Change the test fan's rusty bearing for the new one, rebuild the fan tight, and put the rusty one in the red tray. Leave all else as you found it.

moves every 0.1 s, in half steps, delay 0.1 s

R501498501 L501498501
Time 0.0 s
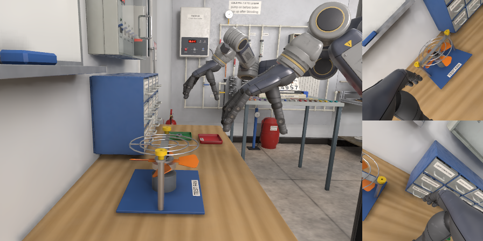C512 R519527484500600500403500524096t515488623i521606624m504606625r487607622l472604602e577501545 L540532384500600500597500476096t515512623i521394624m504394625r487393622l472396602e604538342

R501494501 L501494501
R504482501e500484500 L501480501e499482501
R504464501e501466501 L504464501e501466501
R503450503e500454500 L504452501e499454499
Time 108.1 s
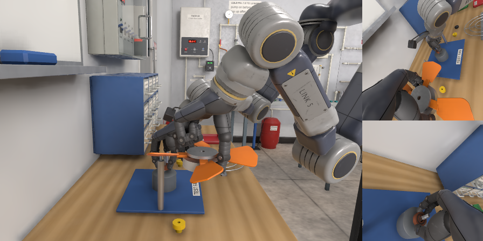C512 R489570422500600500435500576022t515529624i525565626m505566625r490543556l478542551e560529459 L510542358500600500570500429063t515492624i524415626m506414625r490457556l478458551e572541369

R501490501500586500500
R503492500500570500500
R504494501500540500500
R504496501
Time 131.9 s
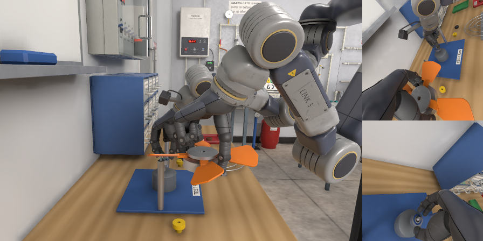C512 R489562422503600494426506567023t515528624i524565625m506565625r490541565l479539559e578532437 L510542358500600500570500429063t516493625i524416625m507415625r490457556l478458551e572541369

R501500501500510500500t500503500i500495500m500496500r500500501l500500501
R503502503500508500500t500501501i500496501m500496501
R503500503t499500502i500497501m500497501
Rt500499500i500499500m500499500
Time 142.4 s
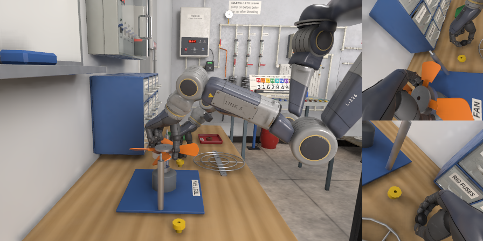C512 R500587490500600500401500484020t516530624i524563625m506565625r490541561l479540555e595550467 L489561423500600500570500428062t515493624i524416625m506415625r490457556l478458551e574540387

Rt500517495l500500498
Rr500501497l500500498
hold
L501502499
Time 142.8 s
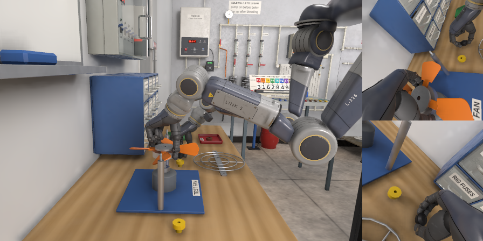C512 R500587490500600500401500484020t515529624i524563625m506565625r490541558l479540553e595550467 L489561423500600500570500428062t515493624i524416625m506415625r490457556l478458551e574540387

Rr499501499l500501499 L501512499
L504520498
L504522498
Rr500501499l500501499 L501516499
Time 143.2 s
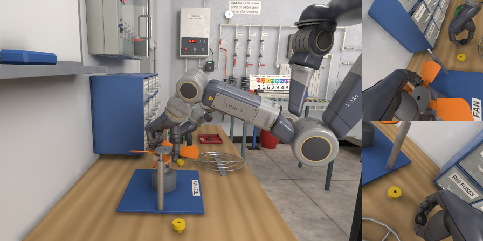C512 R500587490500600500401500484020t515529624i524563625m506565625r490542557l478541552e595550467 L489564423500600500570500428062t515493624i524416625m506415625r490457556l478458551e576541387

L501506499
Lt502470496m500516496
hold
L503496500
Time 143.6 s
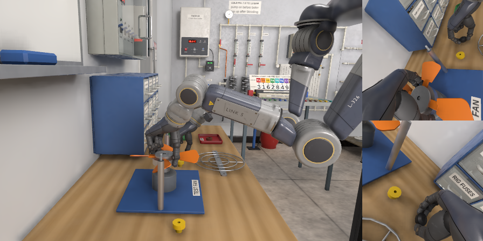C512 R500587490500600500401500484020t515529624i524563625m506565625r490543556l478542551e595550467 L489566423500600500570500428063t515493624i524416625m506415625r490457556l478458551e576541387

L503504500
L503516500
L503520500t501485499i499507500m500508499
L503510500500496500500t499500500i500500501m500500501
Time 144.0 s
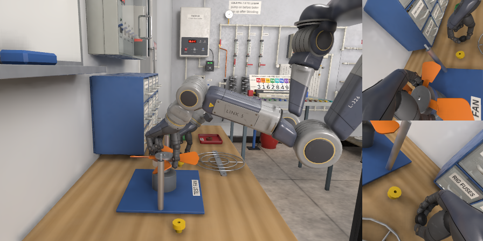C512 R500587490500600500401500484020t515529624i524563625m506565625r490543556l478542551e595550467 L489569423500600500570500428063t515493624i523416625m506415625r490457556l478458551e577542386

Lt500501500i500499500m500499500
Lt500502500i500497500m500497500
Lt501503500i500496500m500497500
Lt500507500i500493500m500493500r500501502l500501501
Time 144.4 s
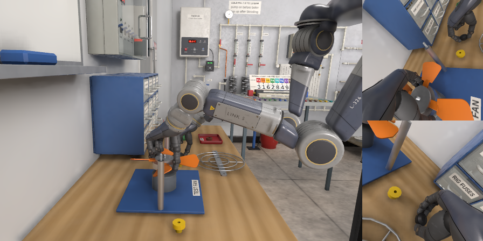C512 R501587490500600500401500484020t515529624i524563625m506565625r490543556l478542551e595550467 L489570423500600500571500430069t515496624i524412626m506411625r490457556l478458551e577542386

Lt500508500i500491500m500492500r500504504l501503503
Lr500501505l501502505
R501484499 L501486499t500502500r500501503
R503458497500502500500 L501462499m501499500r500499504l500500502
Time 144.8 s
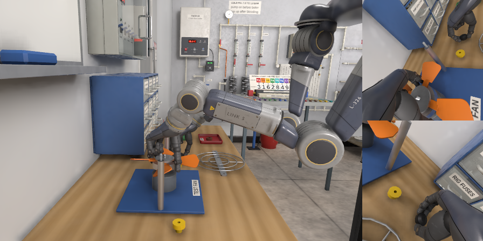C512 R500586490500600500401500484020t515529624i524563625m506565625r490543556l478542551e595550467 L489569423500600500571500430085t515504624i524404626m506404625r490459561l479461555e577542386

R508436480500508500500 L501444499500498500500t500499500r500499503l500500502
R514420450500518500500 L501436499500496500500r500499503
R520414426500526500500t500518494m499489496 L505424489500492500500r500500502l500500502
R524416413501528499500t501521492i498491497m499488495 L515412473500484500500
